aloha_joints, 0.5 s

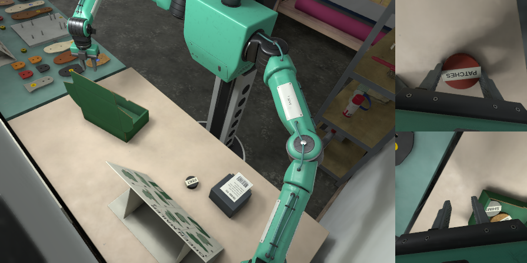R joints 110 71 -123 112 91 -75 -4, 502 -413 162, -1 -1 -100, -69 72 0, 40. L joints 79 55 -112 40 111 -66 -54, 626 692 16, -1 -1 -100, 57 82 -1, 71. Torso joints 668. Base. Camera 921 628 987, -51 -40 -76, -71 69 11
[1.374, 0.960, -1.951, 0.694, 1.936, -1.153, -0.934, 0.65, 1.923, 1.238, -2.147, 1.959, 1.582, -1.316, -0.073, 0.36, 0.668, 0.000, 0.000, 0.000]

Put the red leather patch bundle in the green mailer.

[1.402, 0.958, -2.014, 0.707, 1.976, -1.138, -0.932, 0.63, 1.924, 1.237, -2.146, 1.959, 1.584, -1.318, -0.073, 0.36, 0.667, 0.000, 0.000, 0.000]
